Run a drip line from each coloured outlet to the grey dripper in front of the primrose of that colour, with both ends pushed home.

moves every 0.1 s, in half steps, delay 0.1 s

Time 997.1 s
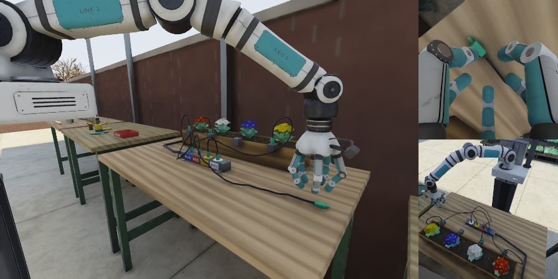C513 R572565371502600498423503564051t500467647i531490647m519527646r480527646l468490647e479456370

R516540492498496496500
R503528500
R499510502
hold
hold
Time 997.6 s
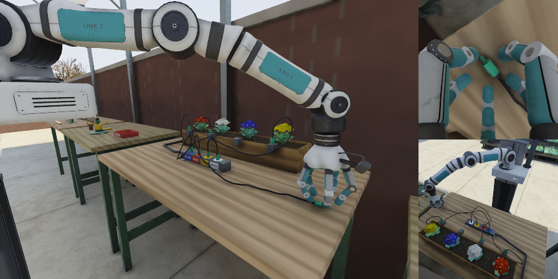C513 R575571370503600497422504562051t500467647i531490647m519527646r480527646l468490647e480465369

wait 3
R496496502
hold
R496496502
hold
hold
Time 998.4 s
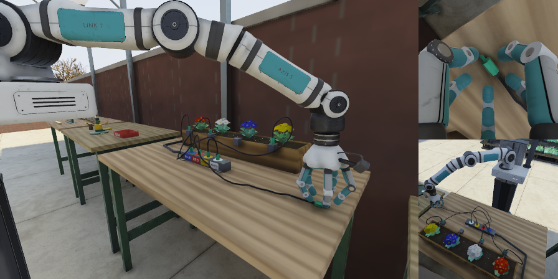C513 R574571370503600497422504562051t500467647i531490647m519527646r480527646l468490647e480465369

Rt500494499i497501500m503504500r497504500l503500500
Rt500492500
Rt500491501i497501501l503501501
Rt500490501i497501500m502502500l503501500
Rt500490500i497501500m501501500l503501500
Rt500491500i497501500l503501500
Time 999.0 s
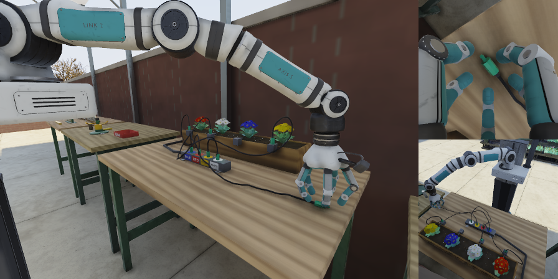C513 R574571370503600497422504562065t500455647i528491647m523531646r478531646l472491648e480465369

Rt500491500i497501500l503501500
Rt500491499i497501500l503501500
Rt500493499i497501500l503501500
Ri497501500l503501500
Rt500498500i497501500l503501500
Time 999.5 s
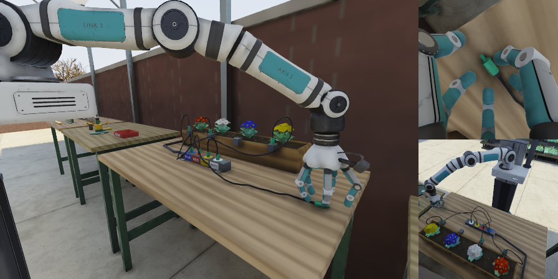C513 R574571370503600497422504562074t500442646i524492647m523531646r477531646l476492648e480465369

Ri497501500l503501500
R496500502i497501500l503501500
R489512505i497501500l503501500
R483524510i497501500l503501500
R486522509i497501500l503501500
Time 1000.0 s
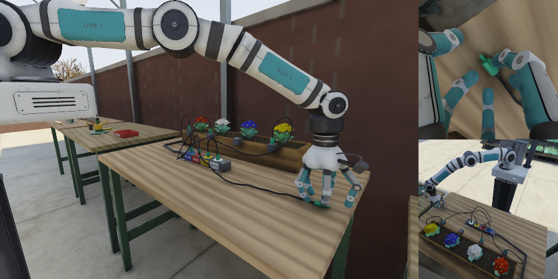C513 R573573371503600497422504562075t500441646i520493647m523531646r477531646l480493648e480465370

R491512506i497501500l503501500
R494504501i497501500l503501500
R496500499i497501500l503501500
Ri497501500m500501501r499501501l503501500
Ri497501500m500502501r499502501l503501500
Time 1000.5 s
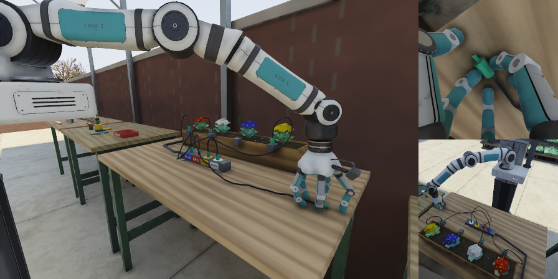C513 R572576372503600497422504562075t500441646i516495648m523531646r477531646l484495648e480465370

Ri497501500r499503501l503501500
Rm501503501l503501500
Ri497501500r499503501
Rl503500500
R494502501498498499500t500502500i496501498m499497500r501497500l504501498
R494504501496500495500t500505500m497494499r503494499
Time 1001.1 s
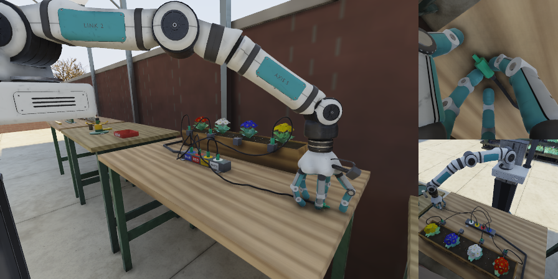C513 R572576372504600497422505562077t500441646i514496649m523532647r477533647l485495649e480464370

R494502501492500491500r504494499
R496500499488500486500t500505500m496495500
R494496501484500481500t500505500m497496500r503496500
R494494501482500477500t500505500m497497500r503497500
R494494501481500476500t500505500m498496500r503497500
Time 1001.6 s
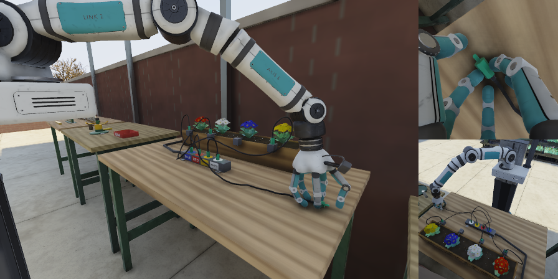C513 R571575372518597486424523560060t500449647i514496648m518525646r481526646l486496648e479453374

R493496502479500475500t500505500m498496500r502497500
R495496504477500473500t500505500m498497500r502497500
R495498504479500475500t500505500m498497500r502497501
R495498504482500474500t500505500m497497500
R496500502480500473500t500505500r502498501
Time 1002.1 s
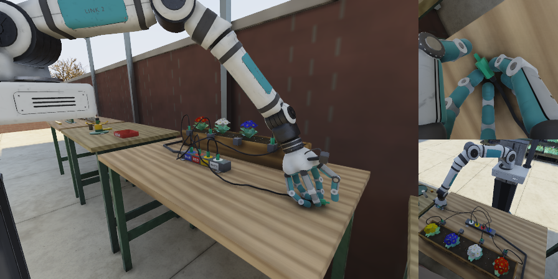C513 R571574372540586468433551553047t500456647i514496648m515520646r485520646l486496648e477446381

R496502502479500475500t500505500m498497500r502497500
R494500501479500475500t500505500m498497500r502497500
R496500499479500472500t500505500m498498501r502498501
R498496499479500472500t500505500m498498501r502498501
R500494500479500475500t500505500m498498501r503498501
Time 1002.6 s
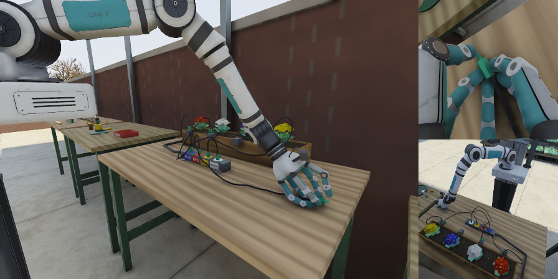C513 R571574373559566454448575541035t500464647i514496648m512516646r488516646l486496648e476449388

R498494499481500476500t500505500m497496500r503496500
R497494500484500478500t500505500m497496500r503496500
R497496500489500487500t500505500m497496500r503495500
Rt500505500m499499499r500500499
Rt500505500m500500499r500500499
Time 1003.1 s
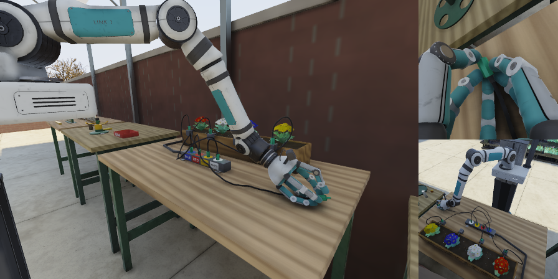C513 R571573373567551447459586531024t500471647i514495648m509512647r490512648l486496648e476454391

Rt500505500
Rt500505500
Rt500505500
R498496499t500505500
Rt500505500
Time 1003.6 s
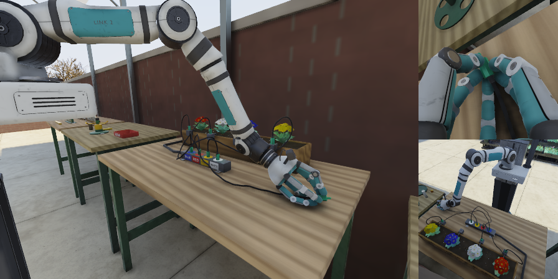C513 R571572373567551447459586531020t500479647i514496648m510513647r490513647l486496648e476454391

R498494499t500502499i494501497m499499499r502498499l506501497
R498492499t500507496i485504492m493491494r507490494l515504492
R495484504503502502500t500513493i477507485m488484488r512483488l524507485
R492472514507506508500t500515491i473509481m486481485r514480484l527508481
R488460526511510513500t500512493i473509480l527509480
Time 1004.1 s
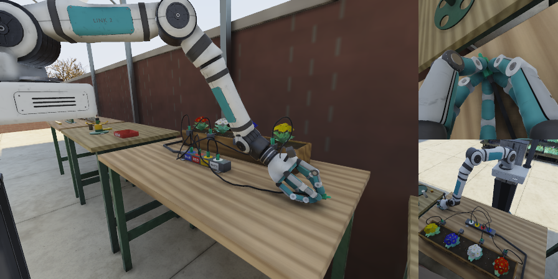C513 R571569374565554447458584534013t500484645i513496648m508511645r492511646l487496648e475450391

R482452534515512516500
R476448539519514519500l527509480
R471448546521516523500
R469450549521516523500i473510480
R468450551522516521500
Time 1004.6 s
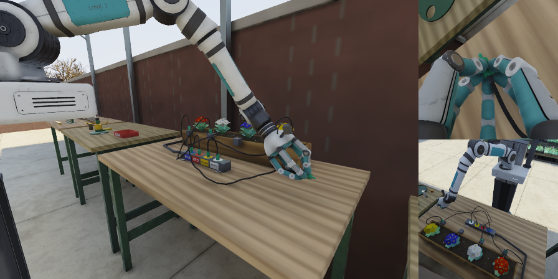C513 R564557386547573450450568553012t500484644i512496648m508510645r492511645l487496648e470435394

R464450553525518521500
R463450554526518522500
R463450554526518522500
R463452554527518520500
R463454557529518519500t500510495m487484487l527510480
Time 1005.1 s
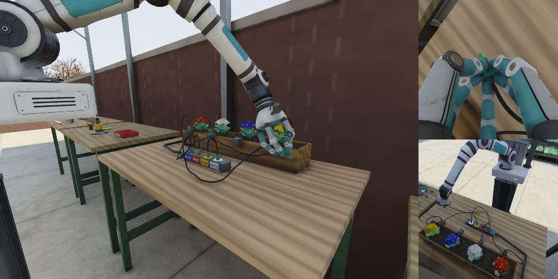C513 R553544402524590465450543575012t500484644i512496648m508511645r492511645l487496648e464423395

R462456559530518520500
R462460559531518518500
R463464560530518517500
R462470562531518515500
R462476562531518515500
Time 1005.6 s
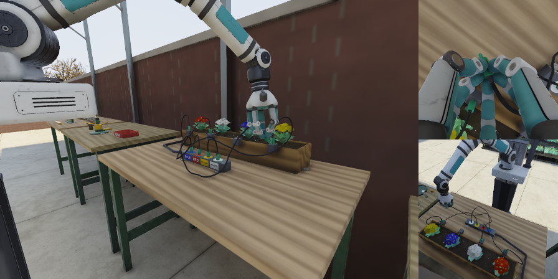C513 R543534420505599490460512591013t500484645i512496648m508511645r492511645l487496648e460416394

R464480563532518514500
R463486564533518512500
R463490567532518511500t500509495i473511479r514483485l528510479
R465498568532518511500
R465504571533518509500
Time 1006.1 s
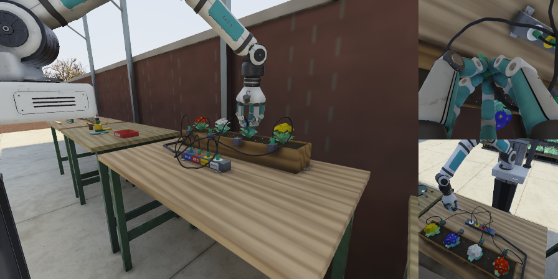C513 R533531440495598519476480595013t500484645i512496648m508511645r492511645l487497648e457413394

R466508570534516508500
R471508570532516506500t500512492i474508481m487482486r513482485l527508481
R475510568531516505500
R480516567530516503500
R493522567530516503500
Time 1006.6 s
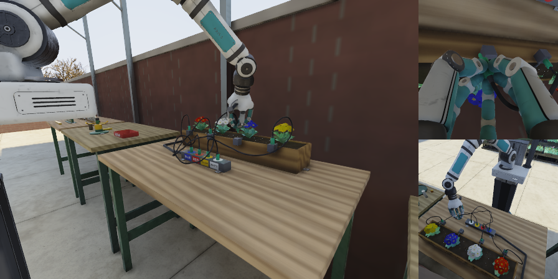C513 R526534460496588548492452587012t500485644i512496648m508510645r492511645l487496648e457414397

R505526561526514502500
R510524547519510501500
R509518532512506501500
R505508514507502500500
hold
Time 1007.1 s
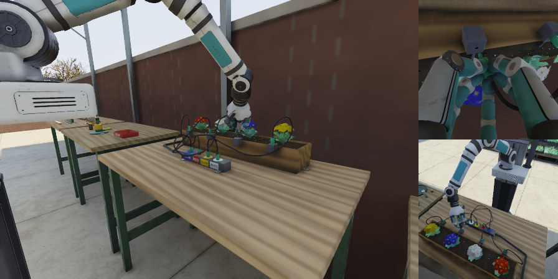C513 R528539473499579561499439579012t500485644i512496648m508510645r492511645l487496648e460421401

hold
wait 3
R500500497
hold
R500498497
hold
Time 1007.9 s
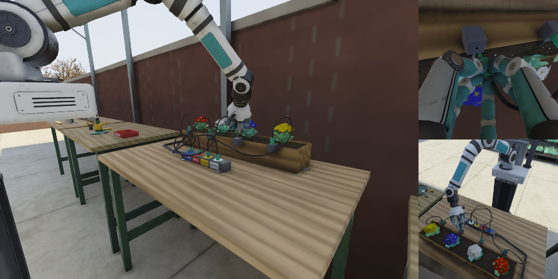C513 R528539472499579561499439579012t500485644i512496648m508510645r492511645l487496648e460421400

hold
R500504497503500502500
R501510498505498504500
R501512498
R500510500
R501508506
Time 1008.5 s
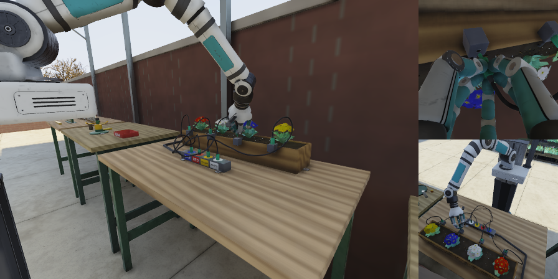C513 R529542472497578563499437578012t500485644i512496648m508510645r492511645l487496648e462424400

R501508508
R499510504
R498514499
R498520496
R500528497
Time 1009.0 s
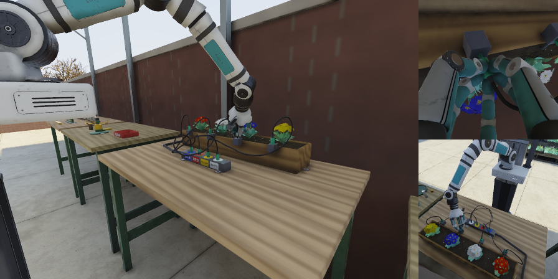C513 R529544473497578563499437578012t500485643i512496648m508511645r492511645l487497648e463427401

R498532499
R498534499
R498534499499500502500
hold
R499522502
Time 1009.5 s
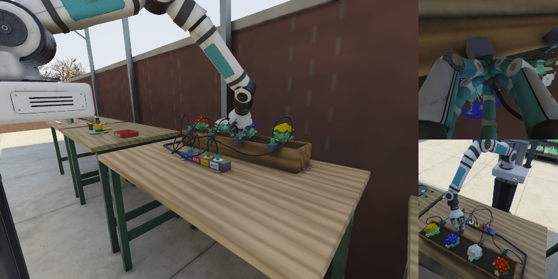C513 R529546473497577564499436577014t500487642i513498647m509513646r492513646l488499647e464429401

R499510502
R499500502
R497494500
R497492500
hold
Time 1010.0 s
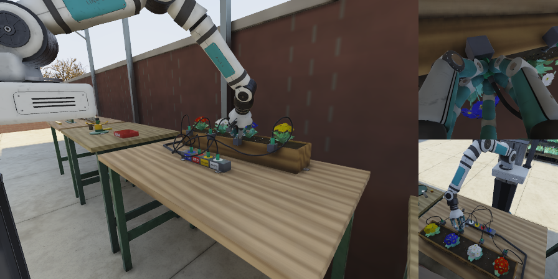C513 R529546473497577563500437577012t500486643i513496647m508511645r492511645l488497648e464427401

hold
R498496499t500510495i474509482m487483486r512482486l526508482
R498498499t500504498i484505488m492490492r507490492l516505488
Rt500491502i503499496m503505499r497504499l497498496
R498500499t500483503i517495498m510515501r489514501l483494498
R500498497t500481503i520494500m512517502r488516502l481493499
R500492493m512517502r490514502l482494501
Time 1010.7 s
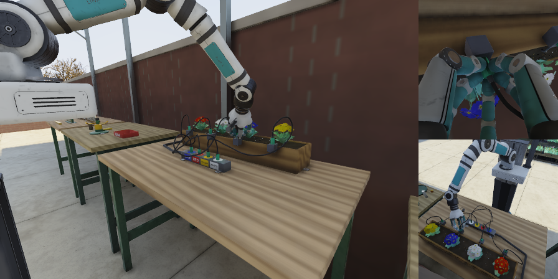C513 R529546473497577563500437578028t500476644i520494645m513517645r487517645l480494645e463427401

R498482486t500489502i508497501m509513501r495507501l492497501
R498470479t500491503m506510501r499502501
R498448469t500497501
R494432458t500502500
R484420454m500501500
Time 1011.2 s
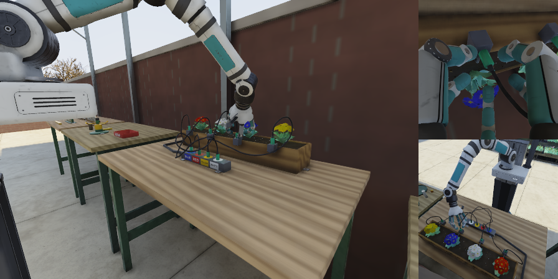C513 R529537468497577563500437578057t500464647i532489646m523532647r480527647l468489646e460418396

R474418451m499500500
R464422451m498498500
R460428456m498498500
R468444466m497496500
R477464478m498496500
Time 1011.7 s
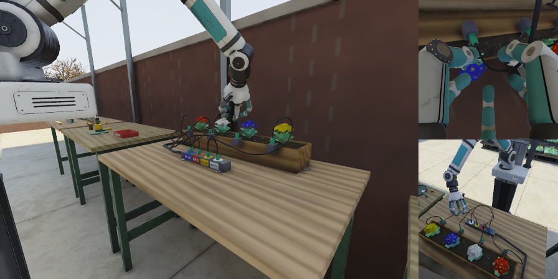C513 R521516455497577563500437577054t500466647i532489646m522530647r481527647l468489646e449401388

R487482488m498497500
hold
hold
hold
hold
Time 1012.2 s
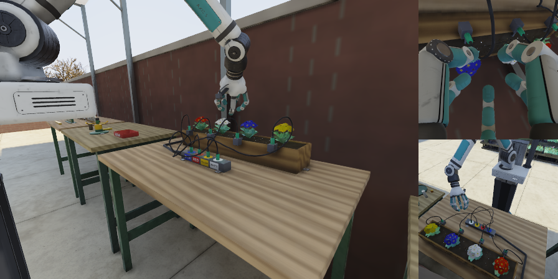C513 R519513453497578563500437578051t500466647i532489646m519527647r481527647l468489646e447399387

hold
hold
hold
hold
hold
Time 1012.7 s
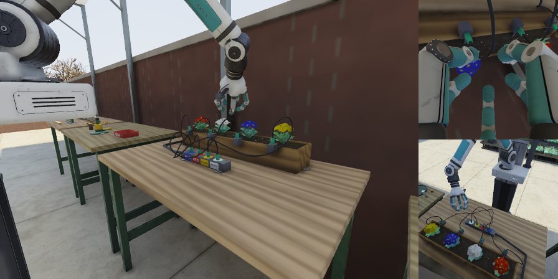C513 R519513453497578563500437578051t500466647i532489646m519527647r481527647l468489646e447399387

hold
hold
hold
hold
hold
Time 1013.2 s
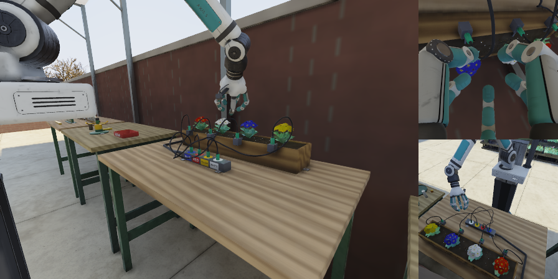C513 R519513453497578563500437578051t500466647i532489646m519527647r481527647l468489646e447399387

hold
hold
hold
hold
hold
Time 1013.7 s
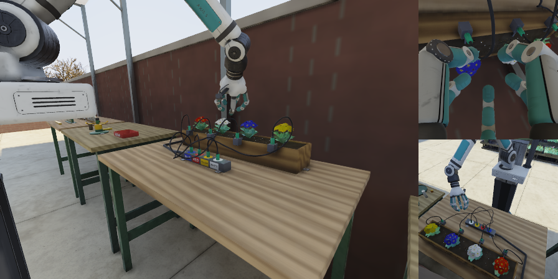C513 R519513453497578563500437578051t500466647i532489646m519527647r481527647l468489646e447399387

done
